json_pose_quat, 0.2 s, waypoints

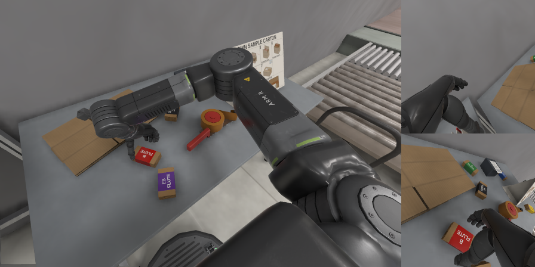R 485 -51 74, -12 14 -98, 64 -74 -19, 82, tips 15 -2 125, 21 95 126, 4 95 125, -12 96 122, -28 89 108. L 518 294 297, 49 -9 -87, -85 15 -50, 96, tips 15 12 123, 21 -106 124, 4 -106 125, -13 -107 122, -28 -104 102. Base. Head -32 46. Camera 107 -41 557, 52 -37 -77, -53 -85 5
{"right": {"position": [0.485, -0.051, 0.074], "rotation": [0.088, -0.933, -0.349, 0.031], "gripper": 0.082, "thumb": [0.015, -0.002, 0.125], "index": [0.021, 0.095, 0.126], "middle": [0.004, 0.095, 0.125], "ring": [-0.012, 0.096, 0.122], "little": [-0.028, 0.089, 0.108]}, "left": {"position": [0.518, 0.294, 0.297], "rotation": [0.164, -0.621, 0.740, -0.198], "gripper": 0.096, "thumb": [0.015, 0.012, 0.123], "index": [0.021, -0.106, 0.124], "middle": [0.004, -0.106, 0.125], "ring": [-0.013, -0.107, 0.122], "little": [-0.028, -0.104, 0.102]}, "base": [0.000, 0.000, 0.000], "head": [-0.560, 0.803]}

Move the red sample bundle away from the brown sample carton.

{"right": {"position": [0.485, -0.051, 0.047], "gripper": 0.062, "thumb": [0.015, 0.009, 0.125], "index": [0.021, 0.083, 0.126], "middle": [0.004, 0.083, 0.125], "ring": [-0.012, 0.084, 0.122], "little": [-0.028, 0.075, 0.109]}, "left": {"position": [0.518, 0.293, 0.297]}, "head": [-0.558, 0.803]}
